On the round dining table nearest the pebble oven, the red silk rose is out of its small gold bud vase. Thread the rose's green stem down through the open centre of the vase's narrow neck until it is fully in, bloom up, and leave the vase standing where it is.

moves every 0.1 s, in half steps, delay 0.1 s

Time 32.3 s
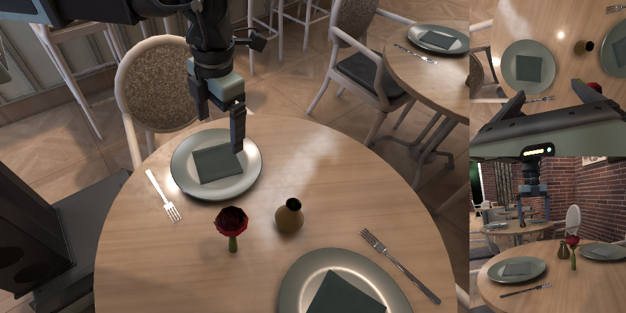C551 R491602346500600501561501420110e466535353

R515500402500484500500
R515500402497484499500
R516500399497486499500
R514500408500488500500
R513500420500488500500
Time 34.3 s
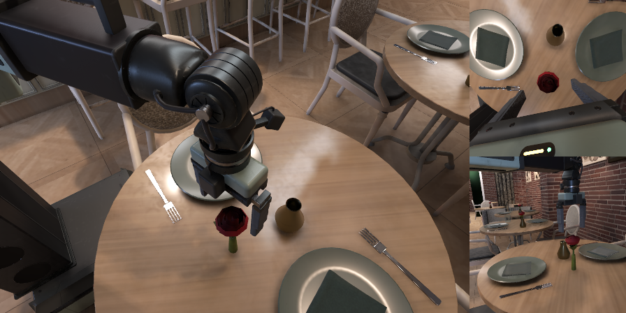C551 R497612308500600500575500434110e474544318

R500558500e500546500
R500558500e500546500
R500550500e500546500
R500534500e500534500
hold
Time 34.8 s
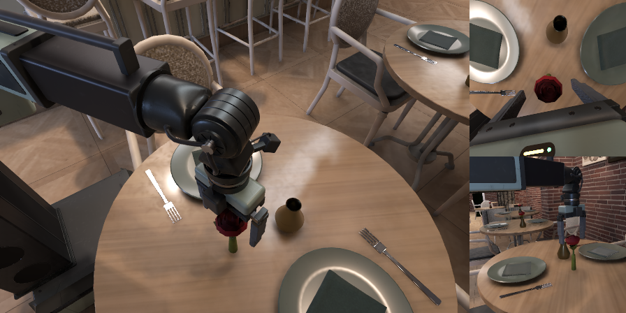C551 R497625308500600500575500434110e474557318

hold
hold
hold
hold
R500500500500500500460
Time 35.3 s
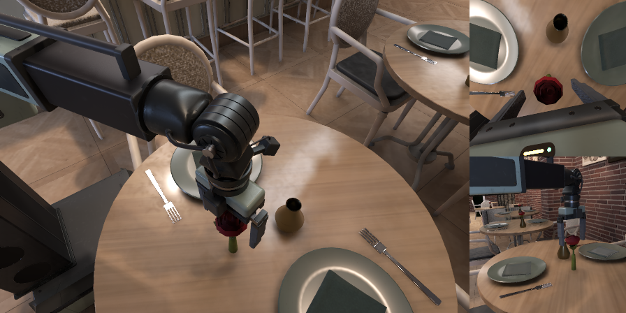C551 R497625308500600500575500434110e474558318

R500500500500500500460
R500500500500500500460
R500500500500500500460
R500500500500500500460
R500500500500500500460
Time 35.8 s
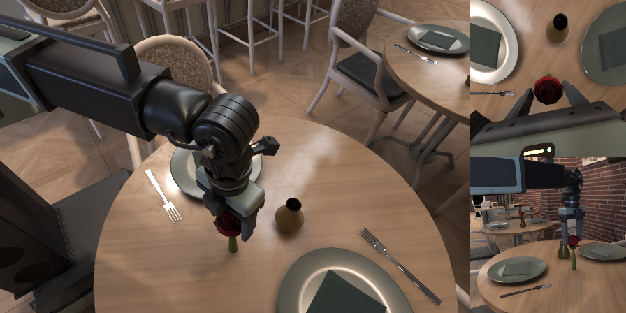C551 R497625308500600500575500434070e474558318

R500500500500500500460
R500500500500500500460
R500500500500500500490
R500500500500500500490
R500500500500500500490
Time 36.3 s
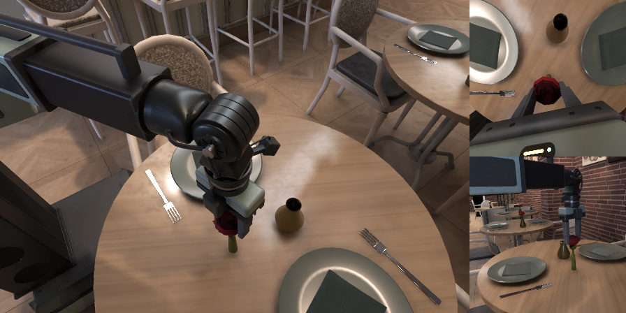C551 R497625308500600500575500434053e474558318

hold
hold
hold
hold
hold
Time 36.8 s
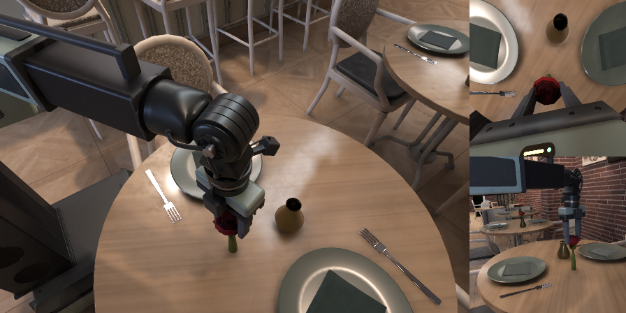C551 R497625308500600500575500434053e474558318

hold
hold
R500496500
R500488500e500488500
R500474500e500474500
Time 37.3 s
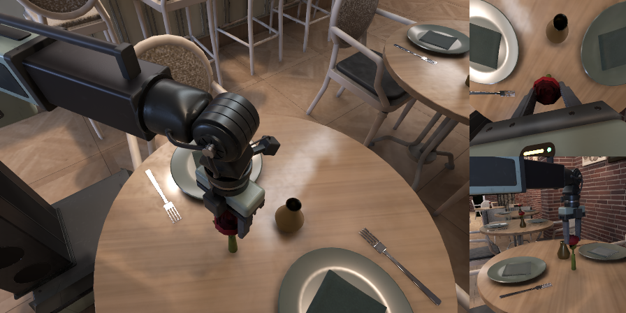C551 R497625308500600500575500434053e474558318

R500460500e500462500
R500446500e500454500
R500440500e500452500
R500440500e500454500
R500440500e500454500
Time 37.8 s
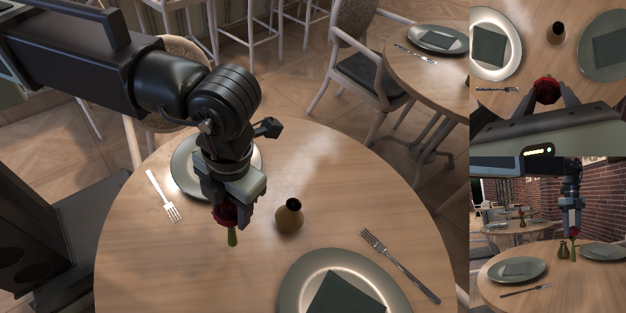C551 R497614308500600500575500434053e474549318

R500440500e500454500
R501440502e500454500
R501440502e500454500
R500440500e500454500
R500442500e499454498
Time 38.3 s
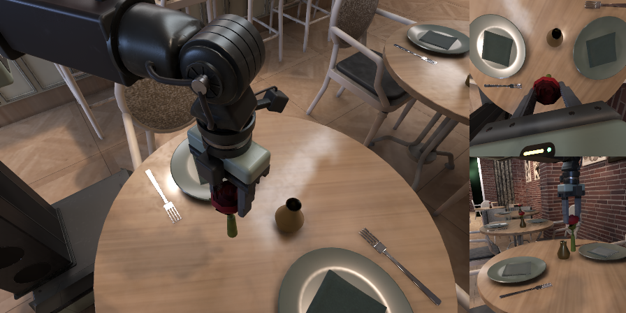C551 R497602308500600501575500434053e474536319

R500450500e500454500
R500464500e500464500
R500482500
hold
hold
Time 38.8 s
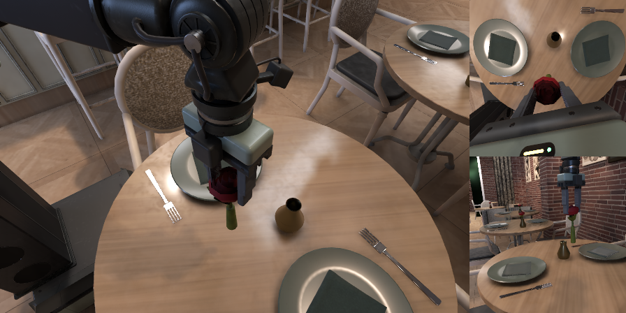C551 R497593308500600500575500434053e474526318

R521502517
R544500536
R561500546
R564500551
R568500554
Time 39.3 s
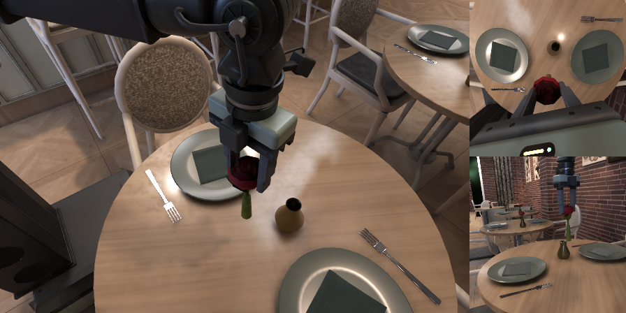C551 R506593315500600500575500434053e481526323

R565500553
R552498540
R533498526
R516500514
hold
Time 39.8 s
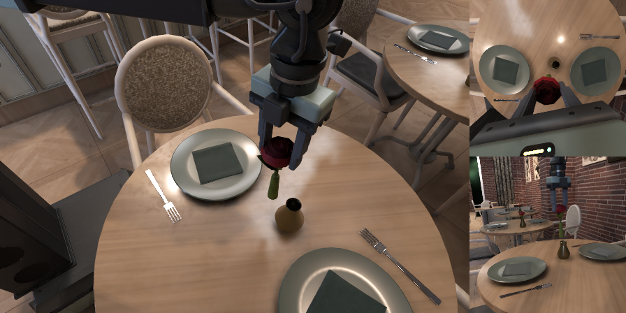C551 R519593326500600500575500434053e495526332

hold
hold
hold
R532498498
R562498496
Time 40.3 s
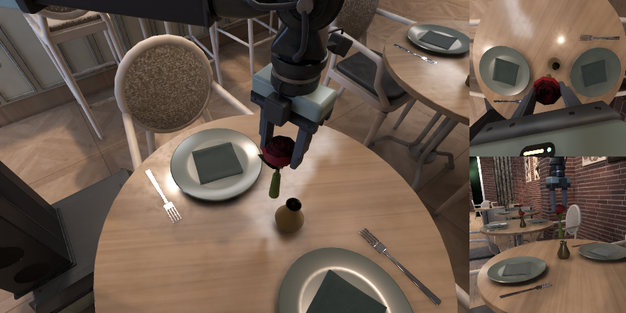C551 R520593326500600501575500434053e495526333

R565500494
R544500495
R521500499
hold
hold
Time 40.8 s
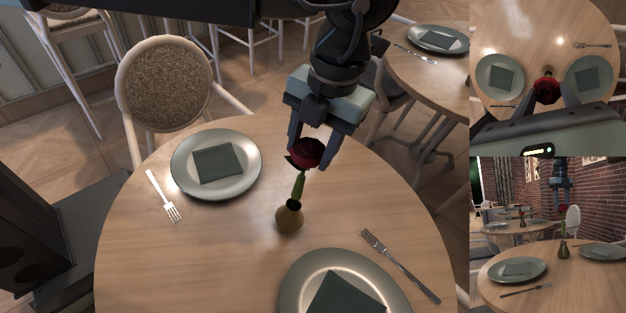C551 R532594325500600501575500434053e507526331

hold
hold
hold
R503500501
R504500502
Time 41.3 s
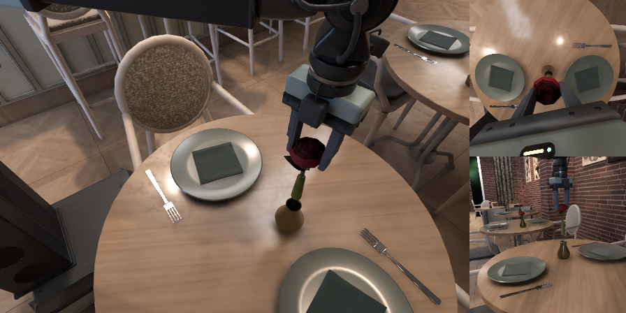C551 R532593325500600501575500434053e507526332

hold
hold
hold
R500502500
R500512500e500514500
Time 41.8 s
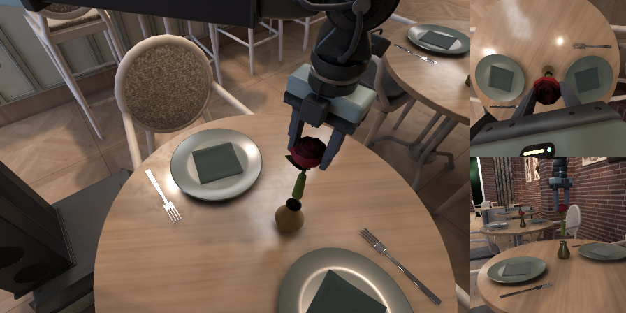C551 R532594325500600501575500434053e508526332

R500528500e500528500
R500544500e500540500
R500556500e500546500
R500562500e500548500
R500558500e500546500
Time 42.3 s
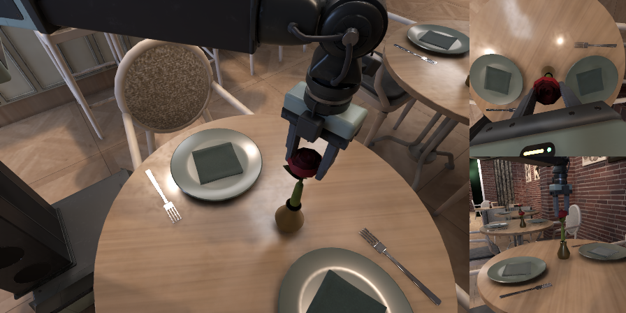C551 R532601325500600501575500434053e508534332

R500558500e500546500
R500558500e500546500
R500558500e500546500
R500558500e500546500
R500558500e500546500
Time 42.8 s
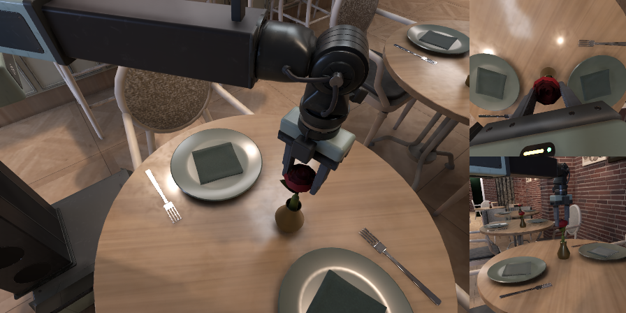C551 R532615325500600501575500434053e508547332

R500552500e500546500
R500540500e500540500
hold
hold
hold
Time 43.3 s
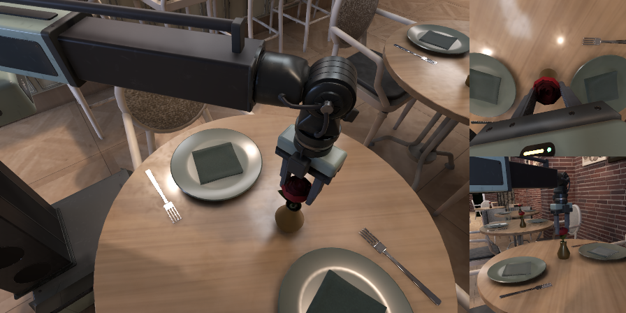C551 R532624325500600500575500434053e508557332

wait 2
R500500500500500500540
R500500500500500500540
R500500500500500500540
R500500500500500500540
R500500500500500500540
R500500500500500500530
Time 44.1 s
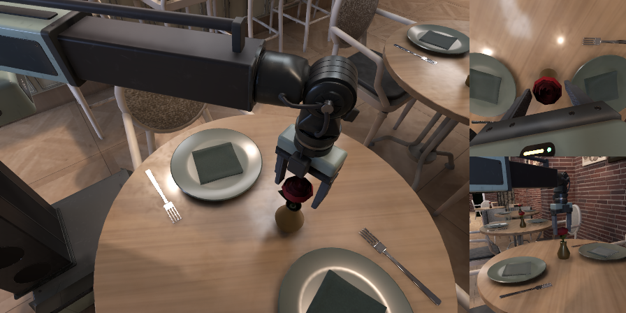C551 R532624325500600501575500434093e508557332

hold
hold
hold
hold
hold
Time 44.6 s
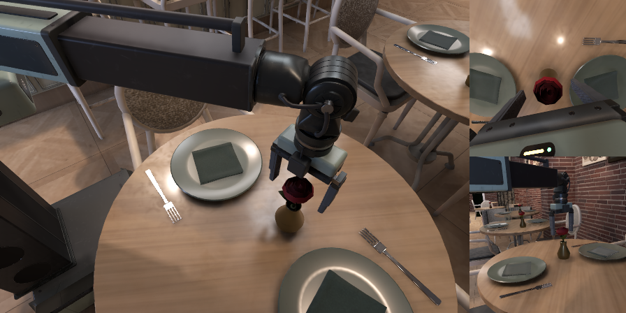C551 R532624325500600501575500434110e508557332

hold
R500498500
R500490500e500490500
R500476500e500476500
R500460500e500462500
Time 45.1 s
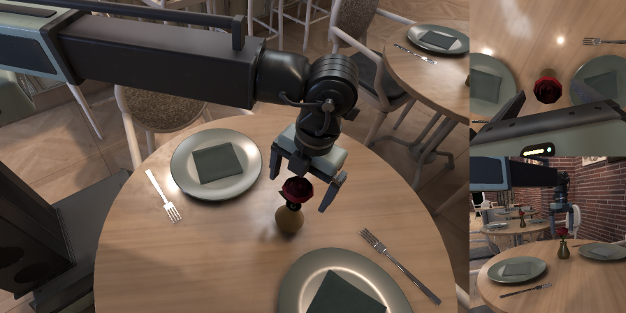C551 R532623325500600501575500434110e508556332

R500446500e500454500
R500440500e500452500
R500440500e500454500
R500440500e500454500
R500440500e500454500
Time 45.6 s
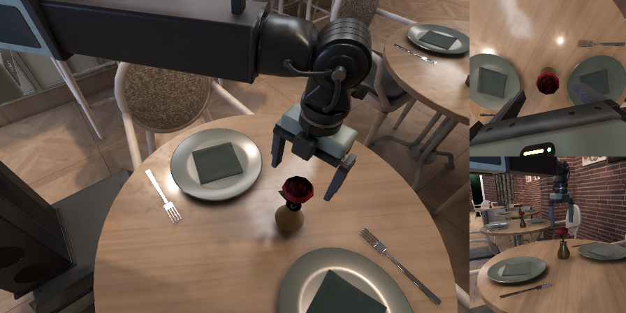C551 R532610325500600501575500434110e508545332

R500442500e500454500
R500446500e500454500
R500458500e500458500
R500476500e500476500
hold
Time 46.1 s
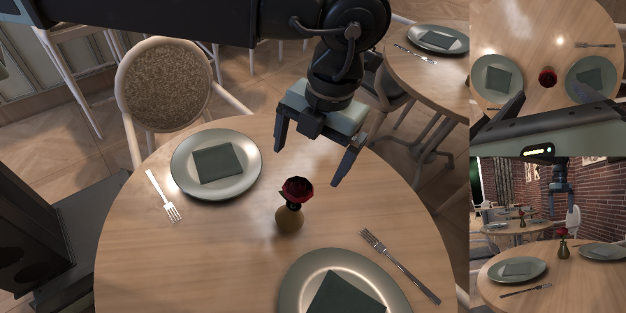C551 R532599325500600501575500434110e508532332

hold
hold
hold
hold
hold
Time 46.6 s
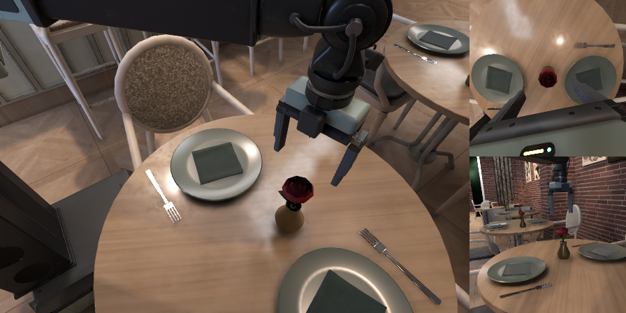C551 R532599325500600501575500434110e508532332

hold
hold
hold
hold
hold
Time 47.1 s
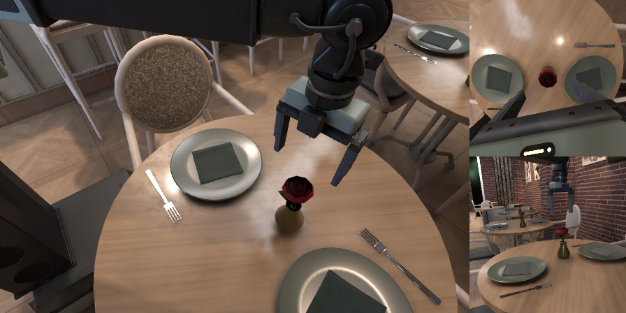C551 R532599325500600501575500434110e508532332

done
